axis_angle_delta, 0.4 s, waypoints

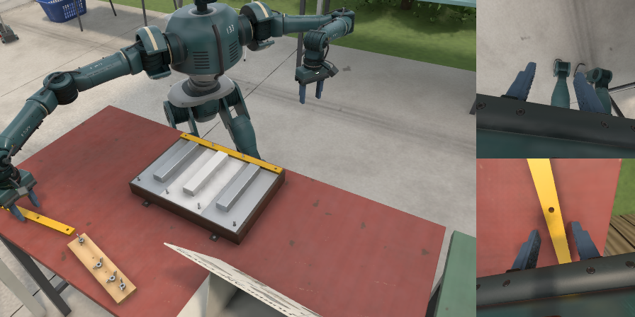R 314 -748 33, -1 0 -100, 62 -78 0, 48. L 386 235 144, 1 0 -100, -4 -100 0, 57. Base. Camera 1261 -474 842, -68 32 -66, 46 89 -5

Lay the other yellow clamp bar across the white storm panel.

right position: 0.2 0.0 -1.4; rotation: 0.45 -0.89 0.00 0.7; gripper: 3.6
left position: 0.0 0.0 0.0
base: 0.0 0.0 0.0
